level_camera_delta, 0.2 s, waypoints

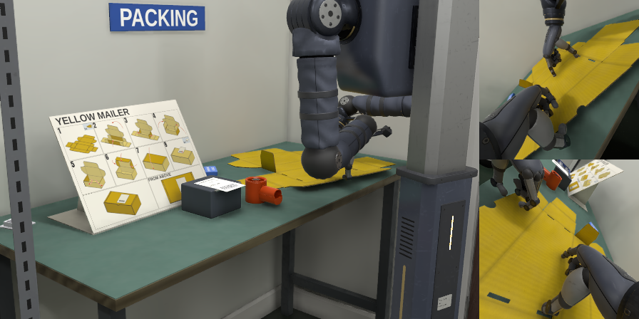R 293 474 1908, -1 100 2, -87 0 -50, 69, tips 15 -10 123, 15 105 123, 6 43 74, -10 40 67, -22 39 59. L 309 464 1708, -5 99 13, 42 14 -90, 21, tips 17 -20 108, 17 -69 107, 6 -43 74, -10 -40 67, -22 -39 60. Base. Camera 486, 0 23 97, 100 0 0

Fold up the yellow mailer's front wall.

R506514496500499494485t503502500i506487503m500500500r500500501l500500500 L490480514500500500495t500495498i500500500m500500500r500501500l501500500 B500500500
